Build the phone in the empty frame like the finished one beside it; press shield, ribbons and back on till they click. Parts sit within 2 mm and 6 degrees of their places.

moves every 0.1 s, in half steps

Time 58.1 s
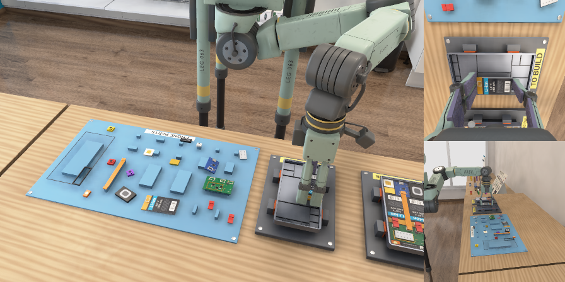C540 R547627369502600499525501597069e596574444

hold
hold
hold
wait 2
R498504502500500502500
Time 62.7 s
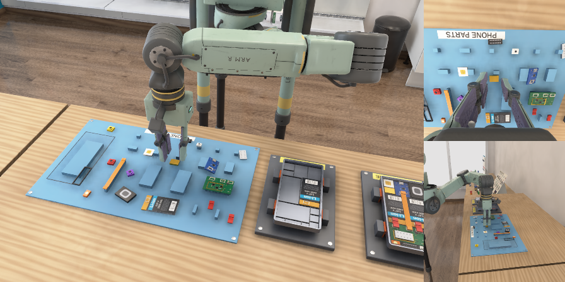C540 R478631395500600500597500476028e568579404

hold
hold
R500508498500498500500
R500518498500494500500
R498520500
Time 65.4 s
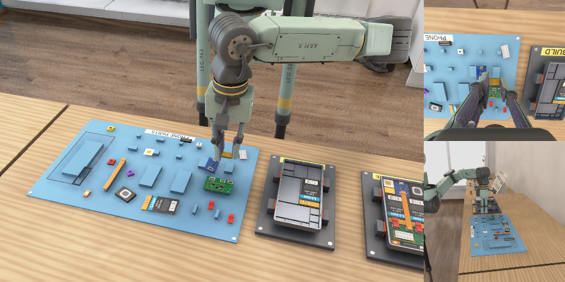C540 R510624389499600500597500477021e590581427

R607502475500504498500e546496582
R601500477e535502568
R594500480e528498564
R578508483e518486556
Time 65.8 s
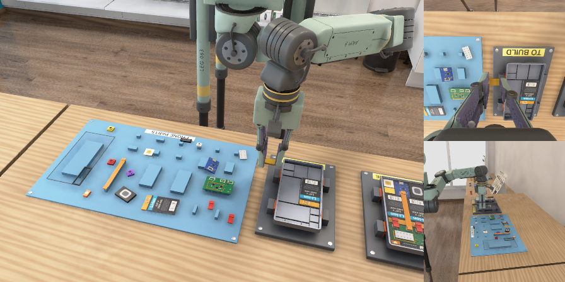C540 R532624384500600500597500475021e598581443

R555512488e510488539
R531514493
R509514496500500500500
R502510498
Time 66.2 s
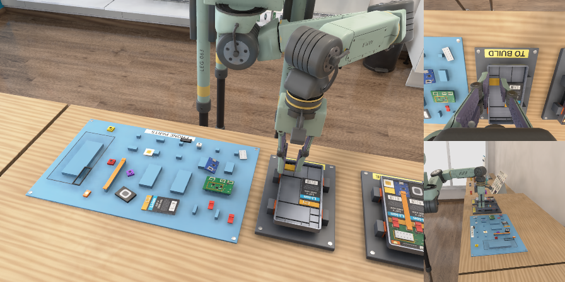C540 R540627382500600500597500475021e600581448

R500508500
hold
hold
hold
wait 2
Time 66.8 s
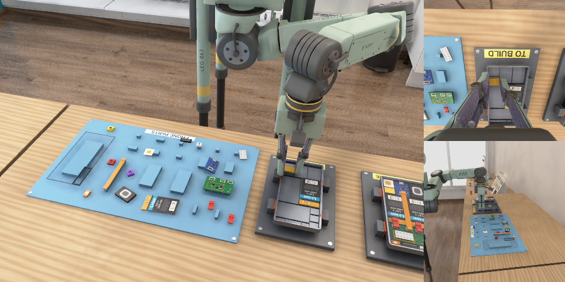C540 R540628382500600500597500475021e600581448

R500500500500500500505
hold
hold
hold
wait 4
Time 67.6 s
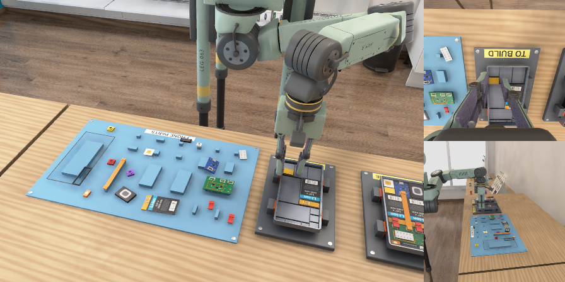C540 R540628382500600500597500475026e600581448

R496492499
R489482496
R467480491
R439486484500500500540
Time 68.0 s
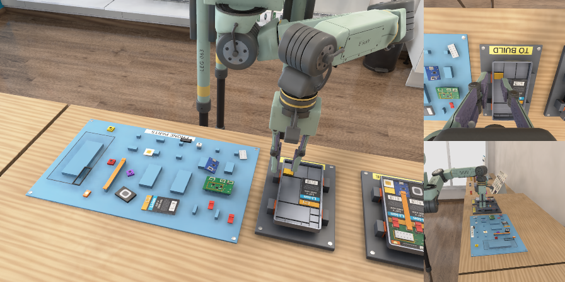C540 R535625381500600499597500475026e599579446

R413494477500498500540
R398498472500496500540
R390498472500496500540
R392500472500496500540
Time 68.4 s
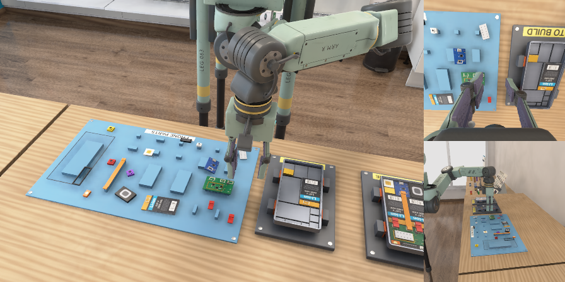C540 R514624375501600500597499477050e589573429

R392500472
R391500470500498502500e429504417
R389500470500496502500e422522412
R394502471e418516423
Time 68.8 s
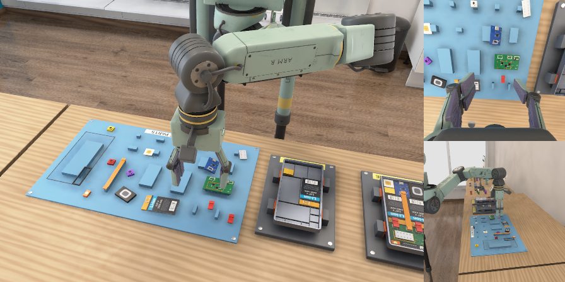C540 R491624369500600501598500480077e573573411

R398504472498496500500e420502439
R407508477
R435524483
R465538489
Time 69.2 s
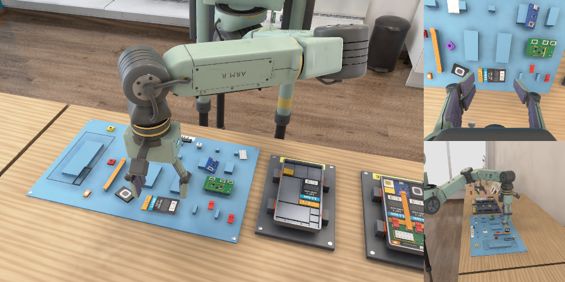C540 R474628364501600500598499481077e557573400

R489534494
R498522498
R500510500
hold
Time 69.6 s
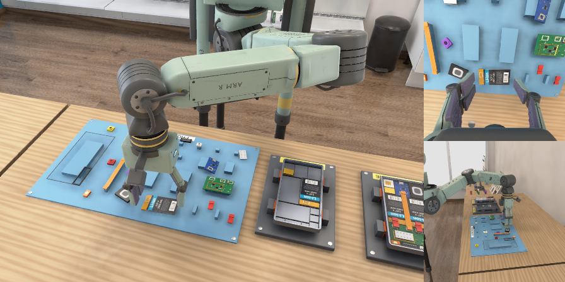C540 R473632364500600500598500481077e556576399

R502502500
hold
hold
hold
R500510500
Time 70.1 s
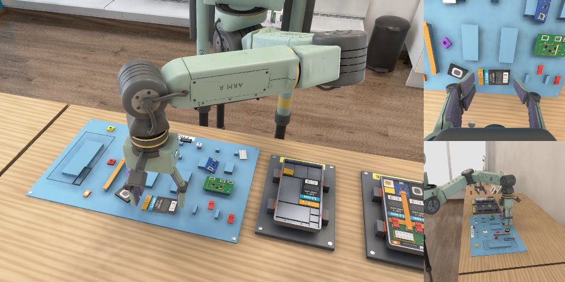C540 R473632364500600500598500481077e557576399

R498518500
R498522500
R498518500
R500512500
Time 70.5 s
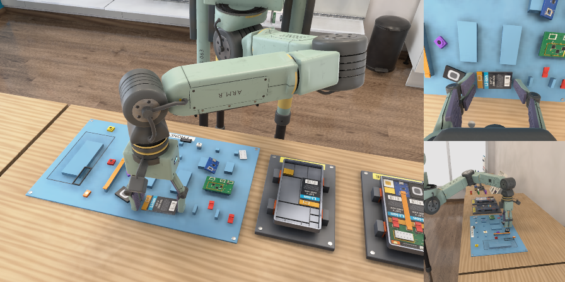C540 R473636364500600500598500481077e557578398

hold
hold
R500500500500500500491
hold
hold
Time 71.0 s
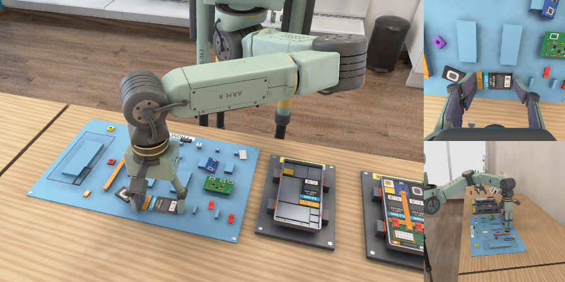C540 R473637364500600500598500481072e557578398

hold
hold
hold
R500494500
R502484500
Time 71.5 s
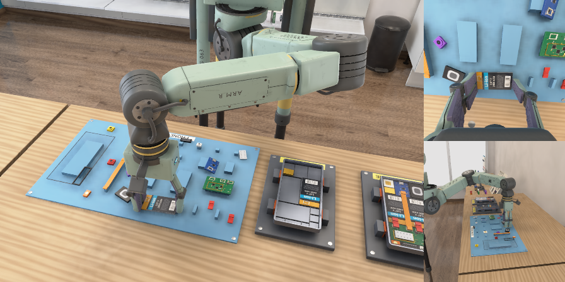C540 R473636364500600500598500481070e557578398

R502464500
R511446502500496500500
R544446505500480500500
R581458507500460500500
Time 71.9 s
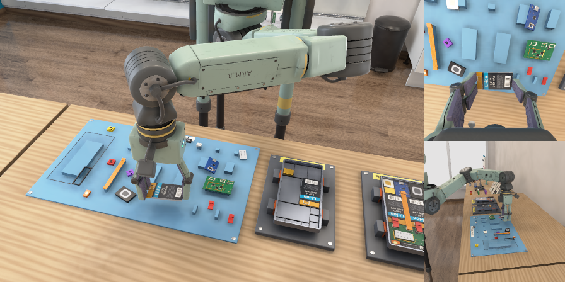C540 R479626364500600500600500491069e559573401

R602476509500442500500
R603492511502432500500e575504554
R598500510502428500500e572522548
R596502508502426500500e565514554
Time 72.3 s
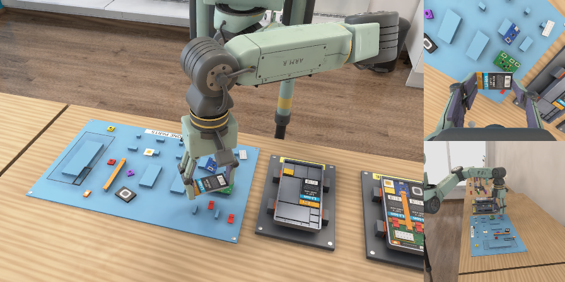C540 R501624367500600500592500539069e575573413

R591500507500428500500
R590500508500428498500
R594500509502426498500
R596500510502428500500e546506562
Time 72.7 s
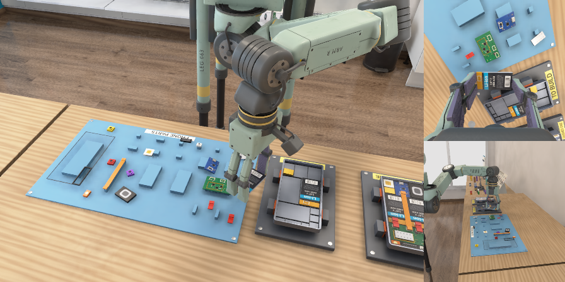C540 R520624369500600500559500581069e586571427

R596500510500436500500e549528557
R596504508500444500500e543522556
R575514507500462500500e528510547
R548522504502480498500e518510529
